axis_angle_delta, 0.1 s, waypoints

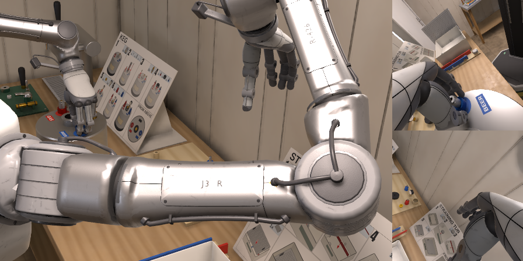R 499 -332 538, 0 0 -100, 100 0 0, 104, tips 9 -10 133, 25 112 135, 7 113 135, -11 113 131. L 605 261 225, 0 1 -100, 34 94 1, 26, tips 15 -29 134, 26 -70 136, 7 -72 135, -11 -46 60. Base. Camera -367 -785 980, 73 50 -48, 58 -82 3

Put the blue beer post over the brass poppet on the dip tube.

right position: 0.0 0.0 0.0; rotation: -0.43 -0.89 -0.12 0.1
left position: 0.0 0.1 0.1; rotation: -0.02 -0.01 1.00 27.0; gripper: 3.2; thumb: 0.0 0.1 0.0; index: 0.0 -0.4 0.0; middle: 0.0 -0.3 0.0; ring: 0.0 0.1 0.7
base: 0.0 -0.1 0.0
